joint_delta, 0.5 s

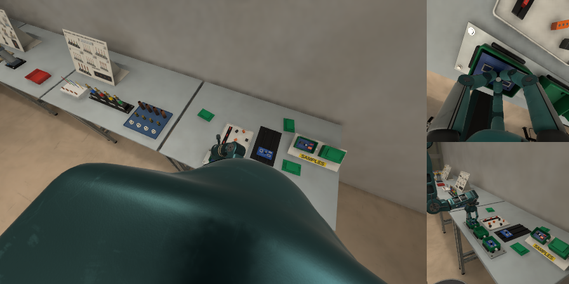R joints -8 -6 105 40 -91 101, 346 112 54, 3 1 -100, 1 -100 -1, 8, tips 0 -12 152, 11 7 152, -11 6 152. Torso joints 836. Base. Camera 85 26 859, 39 19 -90, 43 -90 0

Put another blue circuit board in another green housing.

R491497496487519496492t500507497i489497495m511497495 B500500500
